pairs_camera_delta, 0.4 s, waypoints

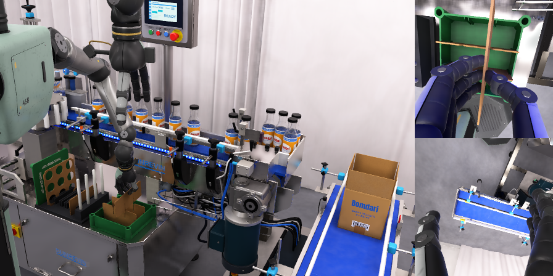R -172 -72 905, -4 91 41, 6 -41 91, 126, tips 0 -75 145, 23 74 147, 0 74 147, -23 74 147. L -357 240 1828, -6 77 63, 90 31 -31, 0, tips 0 8 144, 23 -6 146, 0 -6 146, -23 -7 146. Base. Camera 1146, 4 -91 -40

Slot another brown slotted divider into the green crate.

R: position x=+0 y=+0 z=+0 rotation rx=+0.1 ry=+0.0 rz=+0.0 | L: position x=-2 y=+27 z=+10 rotation rx=+0.0 ry=+0.1 rz=+0.0 thumb thumb_x=+0 thumb_y=-20 thumb_z=-13 index index_x=+0 index_y=+13 index_z=-6 middle middle_x=+0 middle_y=+12 middle_z=-5 ring ring_x=+0 ring_y=+12 ring_z=-6 | base forward=+0 left=+0 turn_left=+0.0
